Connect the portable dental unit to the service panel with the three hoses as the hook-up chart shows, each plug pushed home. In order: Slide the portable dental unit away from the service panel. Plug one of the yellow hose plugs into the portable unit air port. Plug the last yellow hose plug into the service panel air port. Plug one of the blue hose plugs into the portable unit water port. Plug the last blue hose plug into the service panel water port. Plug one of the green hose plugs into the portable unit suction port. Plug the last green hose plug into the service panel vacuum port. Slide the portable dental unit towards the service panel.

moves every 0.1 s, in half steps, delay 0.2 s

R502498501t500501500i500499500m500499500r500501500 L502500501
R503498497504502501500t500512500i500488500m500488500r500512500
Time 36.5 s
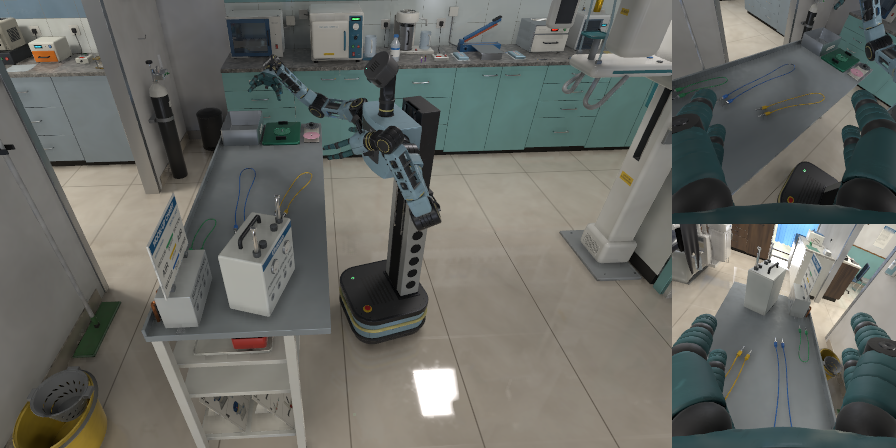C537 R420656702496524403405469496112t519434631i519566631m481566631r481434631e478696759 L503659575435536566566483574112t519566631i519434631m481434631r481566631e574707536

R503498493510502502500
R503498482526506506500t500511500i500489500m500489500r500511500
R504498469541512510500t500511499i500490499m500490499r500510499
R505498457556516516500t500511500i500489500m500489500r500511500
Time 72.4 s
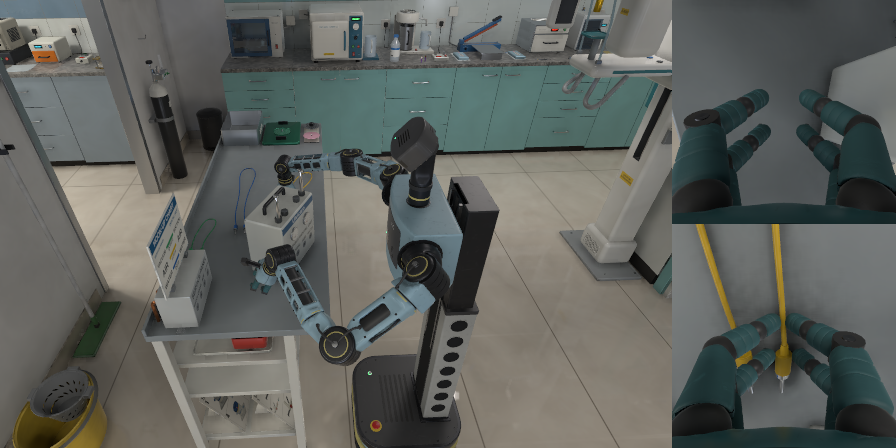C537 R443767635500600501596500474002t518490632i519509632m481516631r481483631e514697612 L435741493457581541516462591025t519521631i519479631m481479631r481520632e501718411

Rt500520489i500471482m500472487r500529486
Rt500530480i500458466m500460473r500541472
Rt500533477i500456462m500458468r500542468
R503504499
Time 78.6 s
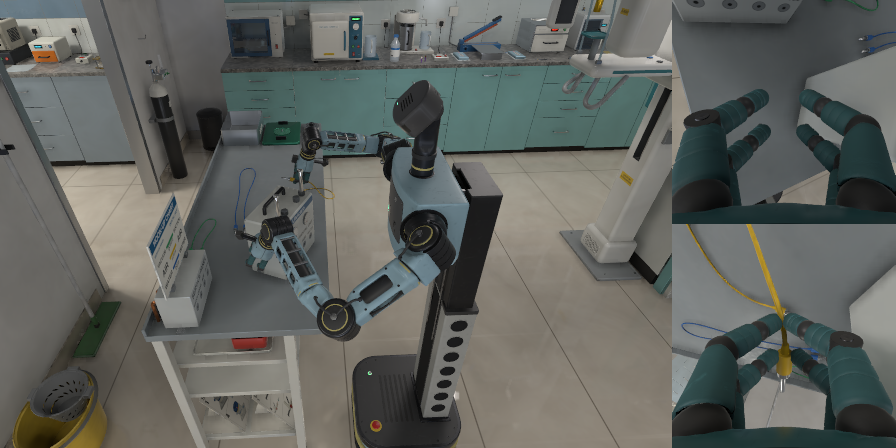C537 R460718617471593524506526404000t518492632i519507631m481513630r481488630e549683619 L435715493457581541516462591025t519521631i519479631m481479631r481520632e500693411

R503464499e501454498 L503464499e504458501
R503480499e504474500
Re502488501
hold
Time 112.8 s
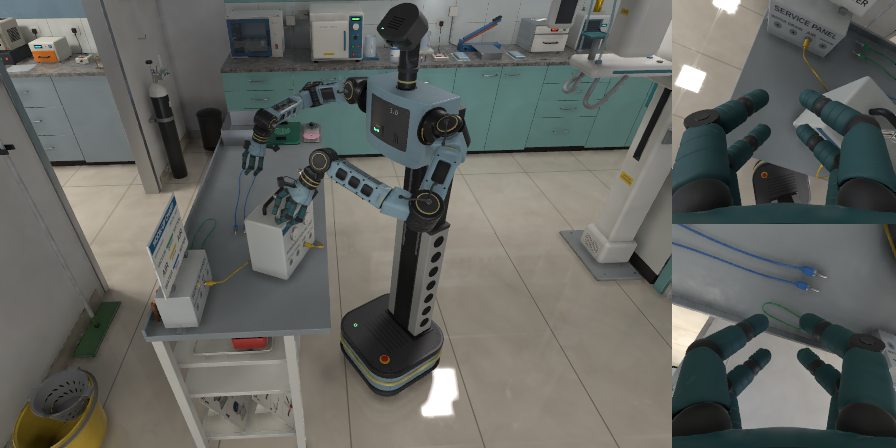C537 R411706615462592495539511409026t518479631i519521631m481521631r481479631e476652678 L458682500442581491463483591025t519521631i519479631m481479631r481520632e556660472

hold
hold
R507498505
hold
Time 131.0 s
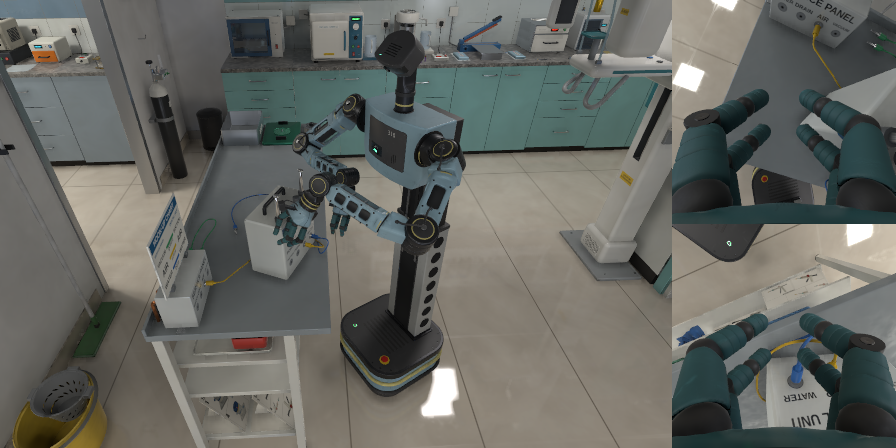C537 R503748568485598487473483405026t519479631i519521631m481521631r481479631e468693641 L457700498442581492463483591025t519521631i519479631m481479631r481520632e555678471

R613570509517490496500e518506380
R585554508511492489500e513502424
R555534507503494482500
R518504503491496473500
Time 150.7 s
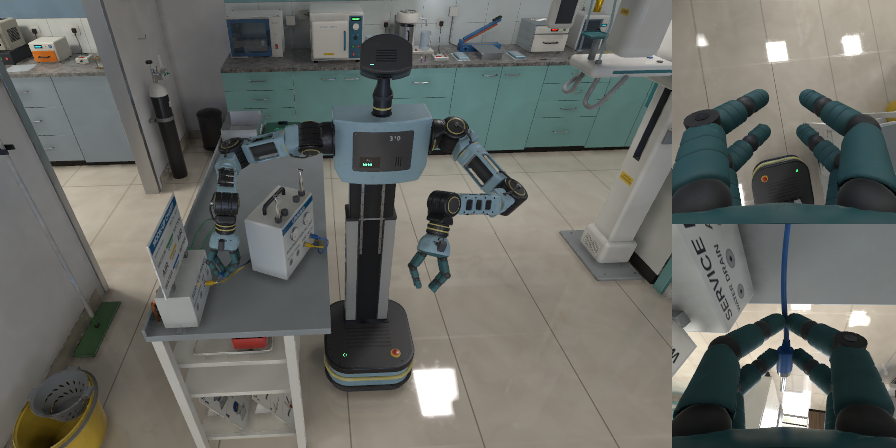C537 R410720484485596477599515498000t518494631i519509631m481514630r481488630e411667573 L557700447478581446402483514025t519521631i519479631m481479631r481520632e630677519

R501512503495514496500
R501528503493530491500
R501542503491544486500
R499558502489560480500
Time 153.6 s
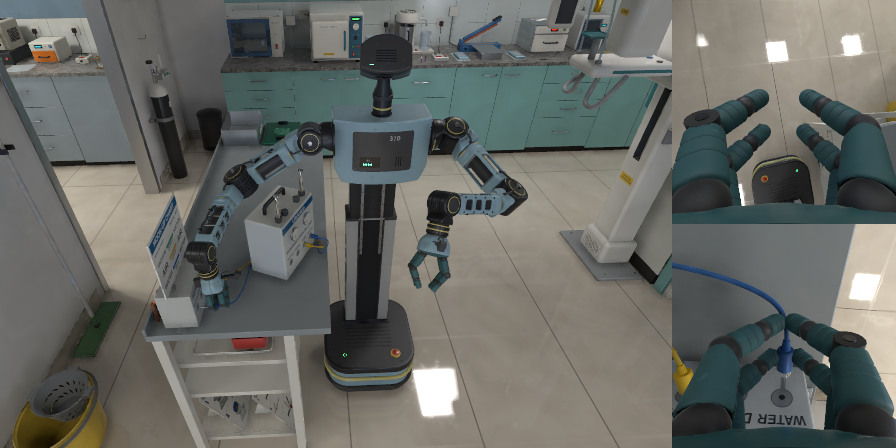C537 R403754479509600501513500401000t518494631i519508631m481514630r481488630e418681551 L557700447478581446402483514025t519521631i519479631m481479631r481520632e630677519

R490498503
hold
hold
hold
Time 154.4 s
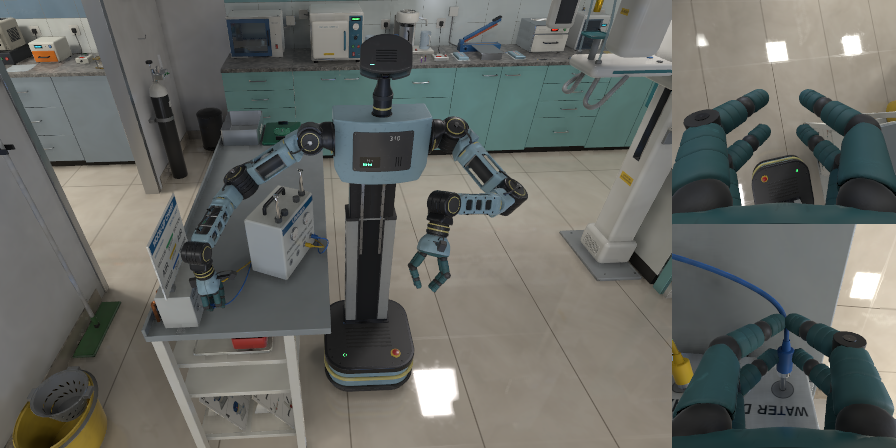C537 R400754479509600501513500401000t518494631i519508631m481514630r481488630e418681550 L558700447478581446402483514025t519521631i519479631m481479631r481520632e630677519

R478498502
R473498502
R471500501
R471500501
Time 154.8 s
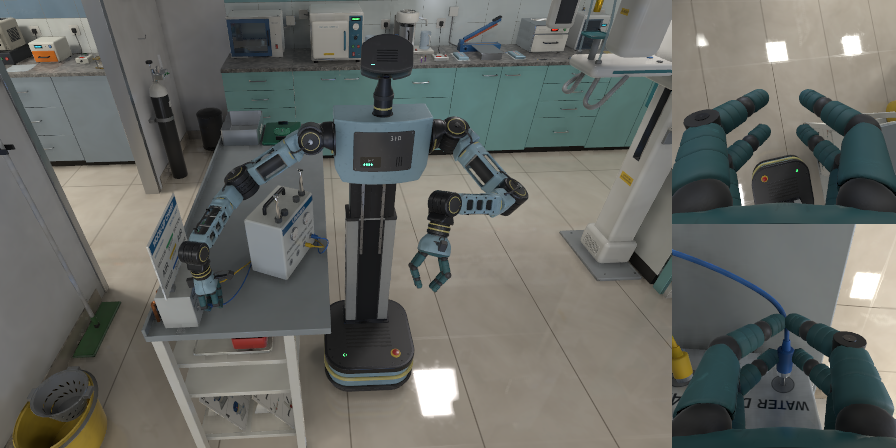C537 R398753479509600501513500401000t518494631i519508631m481514630r481488630e419681549 L558700447478581446402483514025t519521631i519479631m481479631r481520632e630677519

R471498501
R470498501
R473500502
R480500503
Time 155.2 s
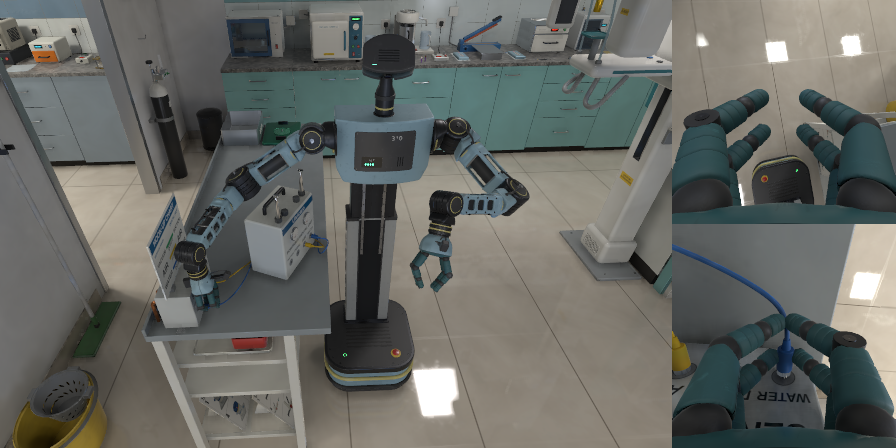C537 R395753479509600501513500401000t518494631i519508631m481514630r481488630e419681547 L559700447478581446402482514025t519521631i519479631m481479631r481520632e630677519

hold
hold
hold
hold
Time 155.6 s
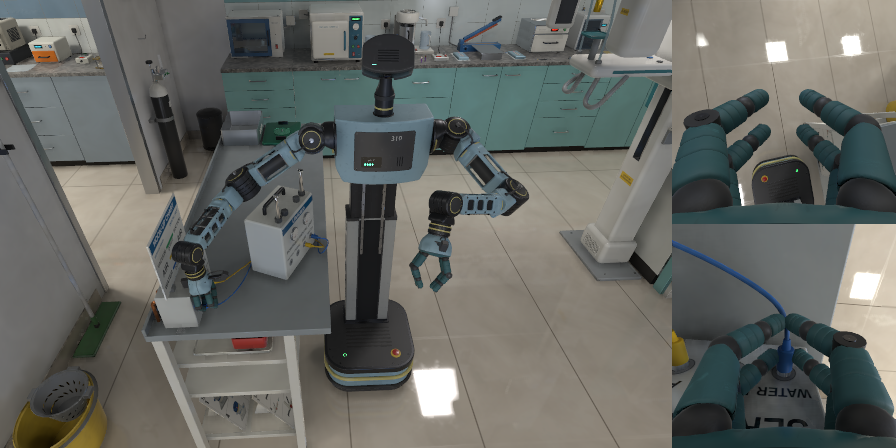C537 R394753479509600501513500401000t518494631i519508631m481514630r481488630e420681546 L559700447478581446402482514025t519521631i519479631m481479631r481520632e630677519

R490498503
R494500504t500530479i500459466m500459470r500540469
Rt500521486i500468477m500467480r500532479
Rt500502496i500491494m500488494r500511494
Rt500487500i500510500m500504500r500493500
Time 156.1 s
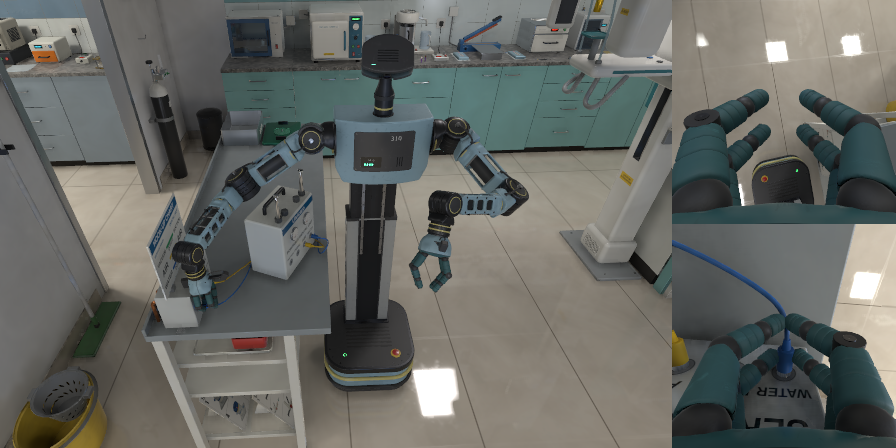C537 R395753479509600501513500401000t518494631i519508631m481514630r481488630e419681547 L558700447478581446402483514025t519521631i519479631m481479631r481520632e630677519

Rt500485501i500513501m500506501r500491501
R495498502t501485501i500515501m500506501r500490501
Rt500494501i500508501m500505501
Rt500499500i500502500m500502500r500495500
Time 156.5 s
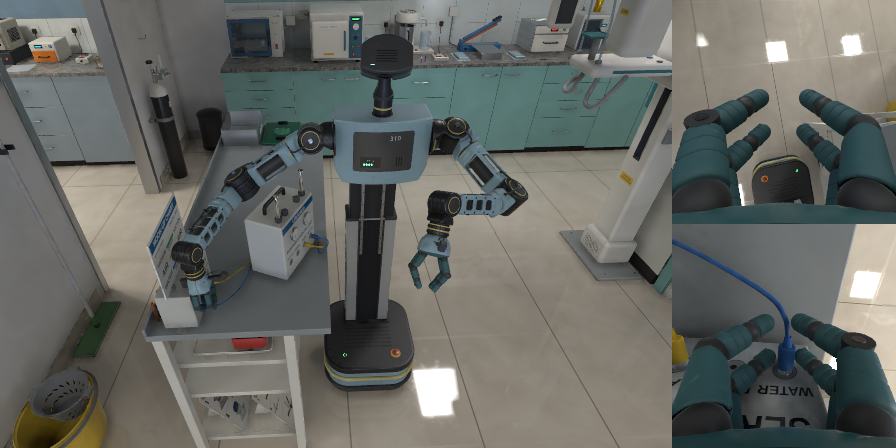C537 R394754479509600501513500401019t518482631i519516631m481519631r481482631e419681547 L557700447478581446402483514025t519521631i519479631m481479631r481520632e630677519

Rt500502500
Rm500499500r500499500
hold
Rr500501500
Rr500502501
hold
Rr500502500
R503492503r500502500
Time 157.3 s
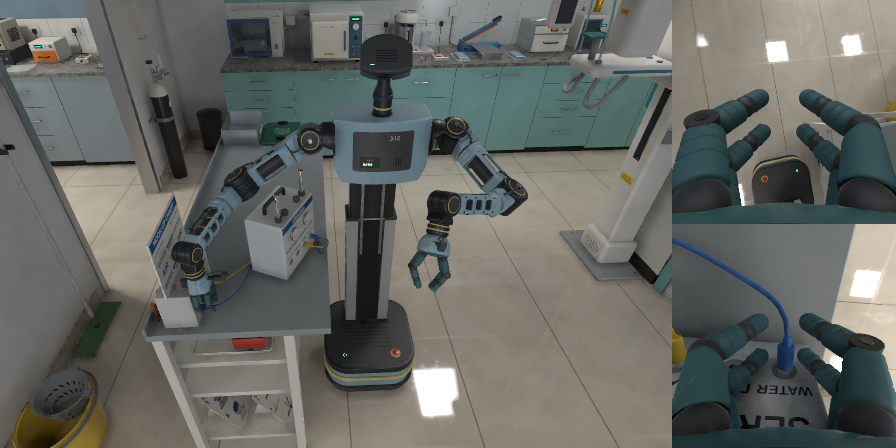C537 R394754479509600501513500401026t519479631i519521631m481521631r481477631e419681547 L558700447478581446402483514025t519521631i519479631m481479631r481520632e630677519

R507482503
R514470503
R519460506
R522456509496490500500
R523460518490476504500
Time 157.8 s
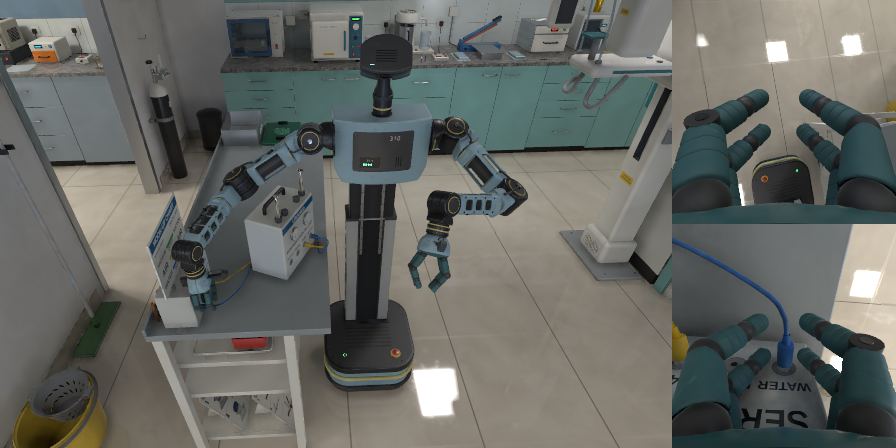C537 R394752479508600501513500401026t519479631i519521631m481521631r481479632e418680548 L557700447478581446402483514025t519521631i519479631m481479631r481520632e630677519

R524470525486462509500
R525480529484450513500
R524486531484444517500
R527488530487440521500
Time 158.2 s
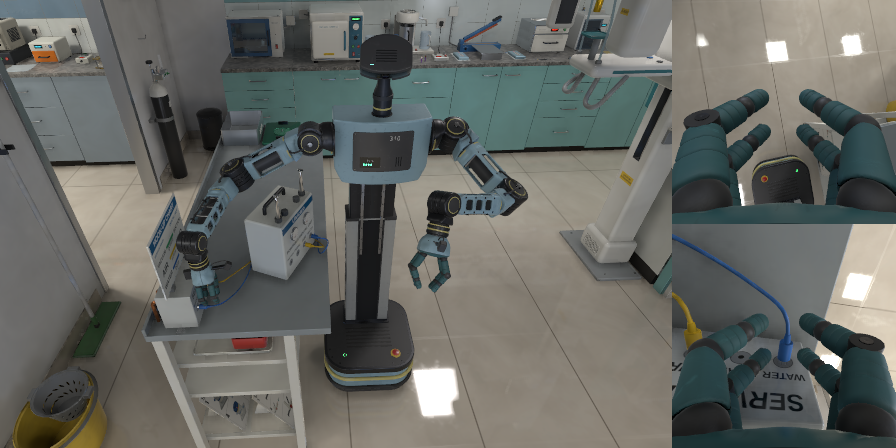C537 R398745481505600496526495404026t519479631i519521631m481521631r481480632e413673558 L558700447478581446402483514025t519521631i519479631m481479631r481520632e630677519

R532486532491436527500
R536480538495432533500
R537476547498432536500
R534472550500438537500
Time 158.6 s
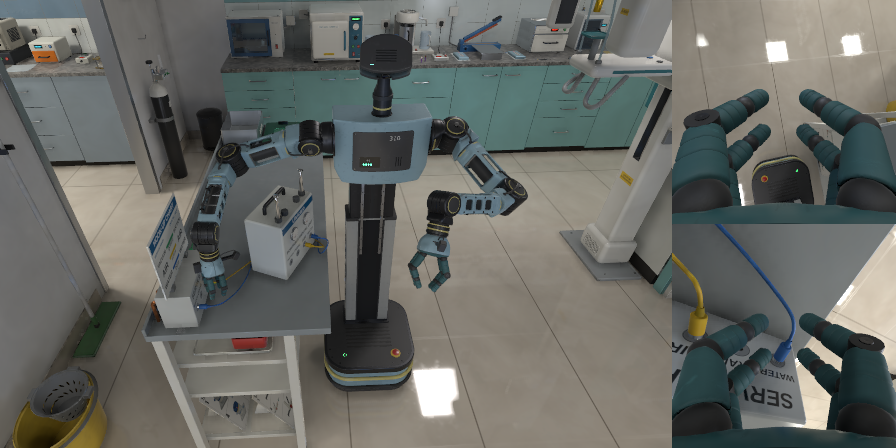C537 R401743485496599490554493416026t519479631i519521631m481521631r481480632e411667564 L557700447478581446402483514025t519521631i519479631m481479631r481520632e630677519

R526474547503450531500
R520478536504466523500e511516541
R514486525503480514500e509514525
R507492514503490508500
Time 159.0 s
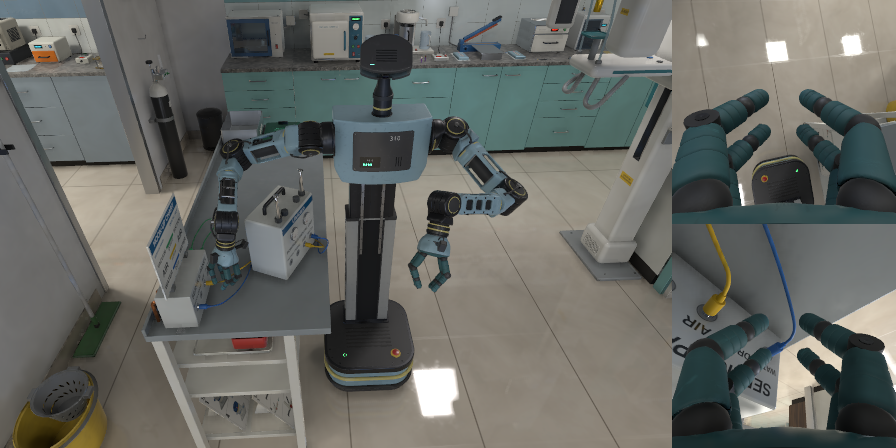C537 R406739492481597484581506441025t519479631i519521631m481521631r481480632e412669576 L558700447478581446402483514025t519521631i519479631m481479631r481520632e630677519

hold
hold
hold
hold
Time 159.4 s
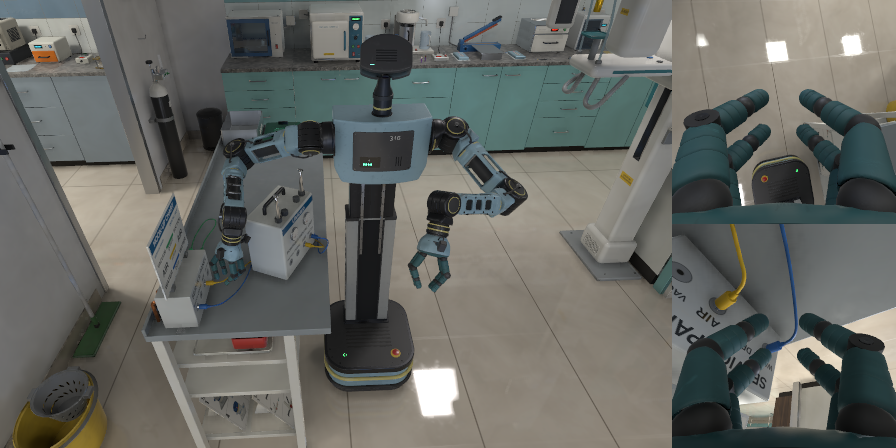C537 R407738495476596484585512449025t519479631i519521631m481521631r481480632e413671579 L557700447478581446402483514025t519521631i519479631m481479631r481520632e630677519

R501488503e501492498 L503490503e498490499
R501472503e501474498 L501474503e498474499
R502452501e501456498 L501454503e498456499
R501438503e498444499 L501438503e499442497
R503430503e500442500 L503430503e500438496
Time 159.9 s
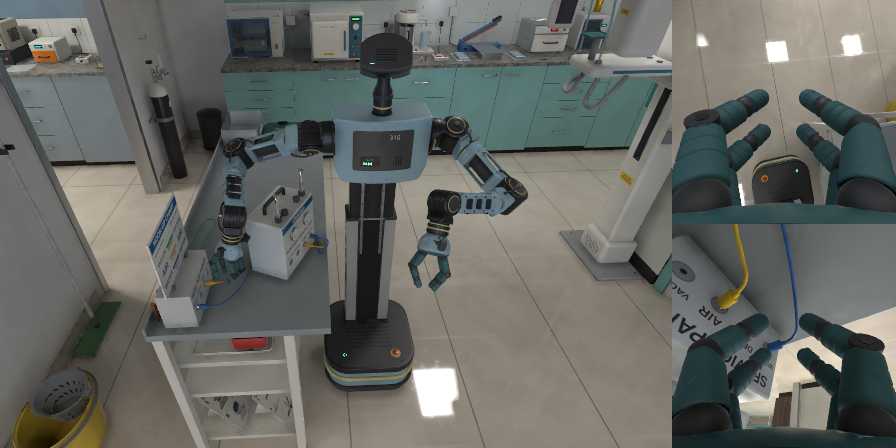C537 R407735495476596484585513449025t519479631i519521631m481521631r481480632e413668579 L557698447478581446402483514025t519521631i519479631m481479631r481520632e630674519

R503434503e500442500 L503434503e499440497
R502442501e499442497 L504442501e498444499
R502456501e498442495 L502456501e499450502
R501472503e498460495 L502474501
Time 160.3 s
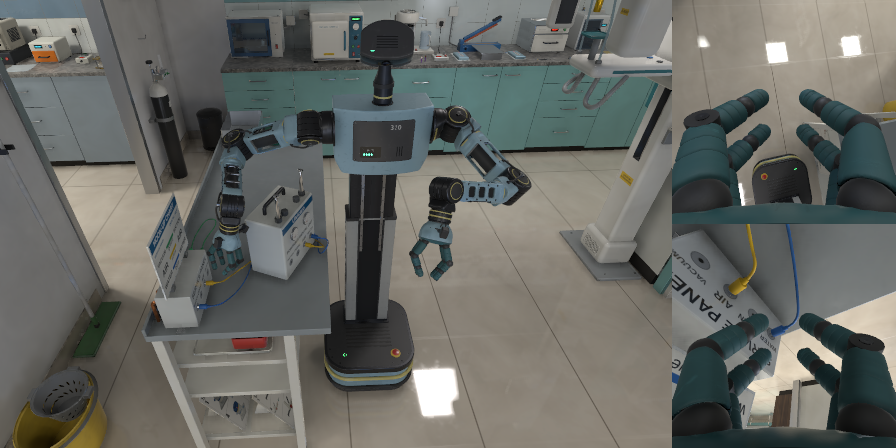C537 R407725495476596484585513449025t519479631i519521631m481521631r481480632e413659579 L557687447478581446402483514025t519521631i519479631m481479631r481520632e630664518

hold
L503496503
hold
hold
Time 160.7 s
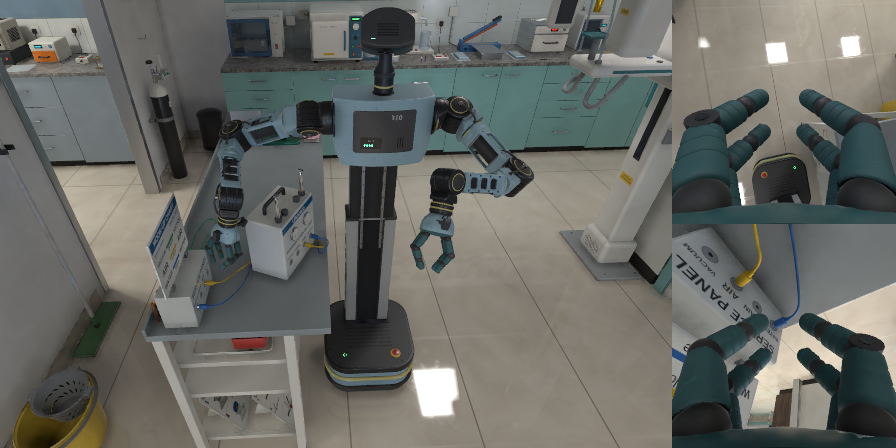C537 R407721495476596484585513449025t519479631i519521631m481521631r481480632e413654579 L557683447478581446402483514025t519521631i519479631m481479631r481520632e630660519

R497496512500498500500
R492492525500494500500e514520525
R478488549501488503500e531538556
R465484576502484505500e550554578
R452490604506482507500e574570594
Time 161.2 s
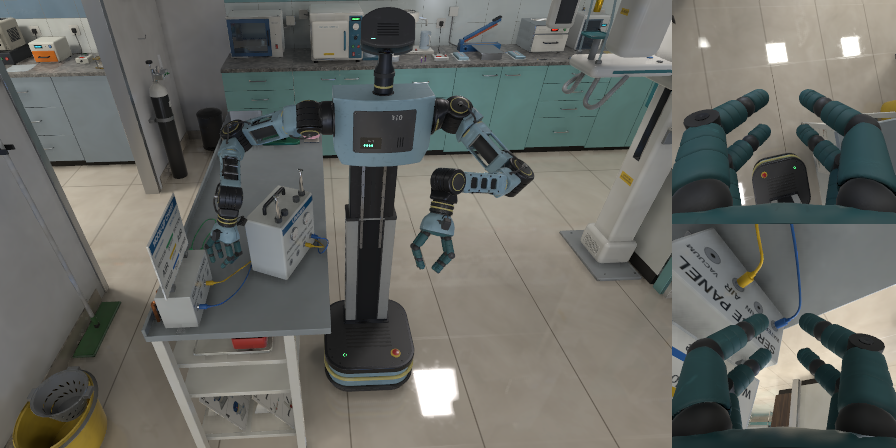C537 R407720496477596484586513450025t519479631i519521631m481521631r481480632e414655581 L557683447478581446402483514025t519521631i519479631m481479631r481520632e630660519

R441502625508482507500e594578594
R437520634509486506500e597566586
R437536634511488504500e593552570
R439550631513490505500e583540555
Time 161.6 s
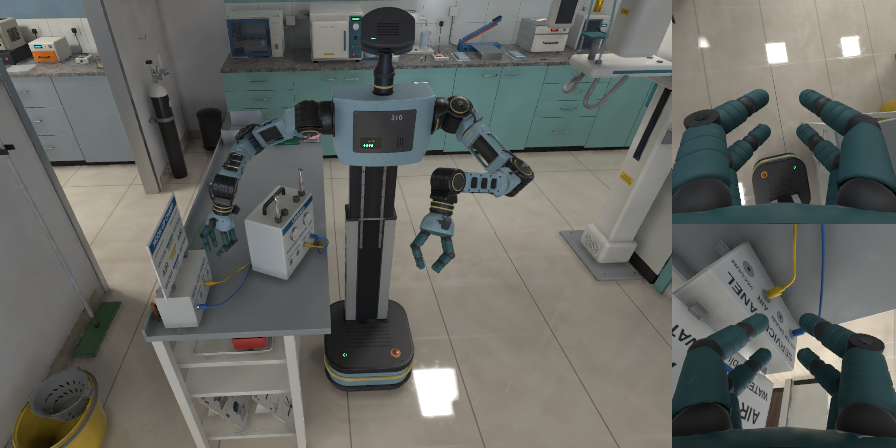C537 R398719513476596483590516460025t519479631i519521631m481521631r481480632e429668599 L557683448478581446402483514025t519521631i519479631m481479631r481520632e630660519

R440560627515488506500e573528544
R442566623517484507500e560524533
R439570620517480505500e543516522
R432574615518476499500e515502510
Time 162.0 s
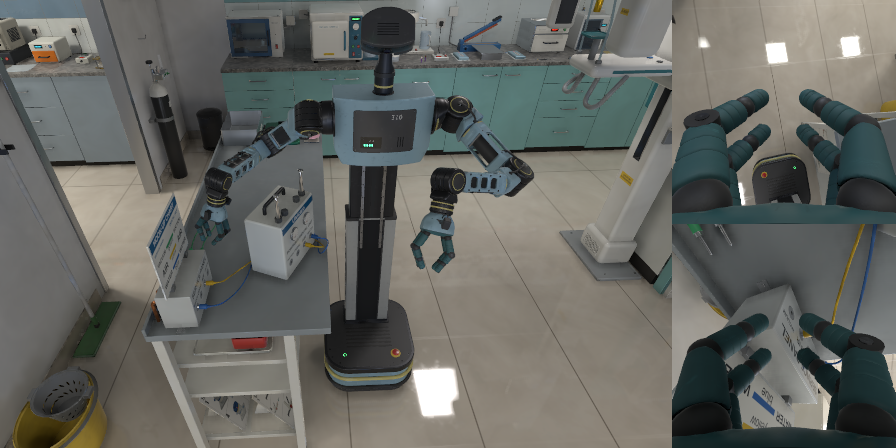C537 R387727534475596488593520468025t519479631i519521631m481521631r481480632e441673607 L557683447478581446402483514025t519521631i519479631m481479631r481520632e630660519

R428578609519472490500e486490498
R423580601518468481500
R424580592517468474500
R434574579513470473500
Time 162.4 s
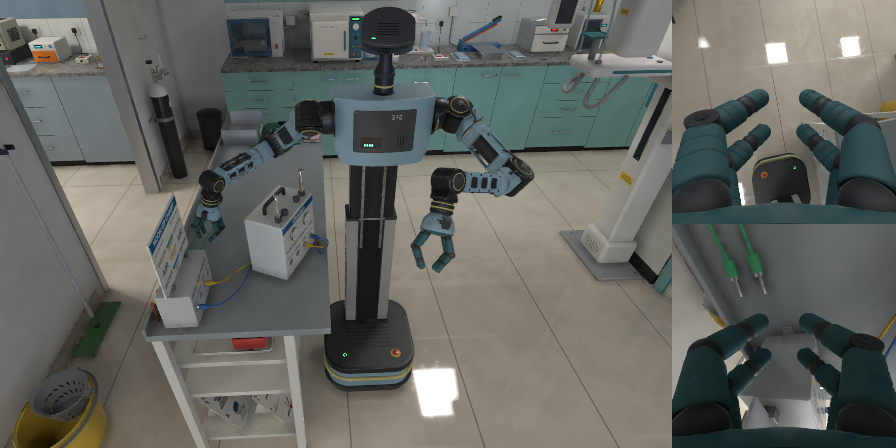C537 R377738550477597493596521481025t519479631i519521631m481521631r481480632e443674609 L558683447478581446402483514025t519521631i519479631m481479631r481520632e630660519

R445564566510474474500
R462548547506478479500
R476532533503484486500
R488516519
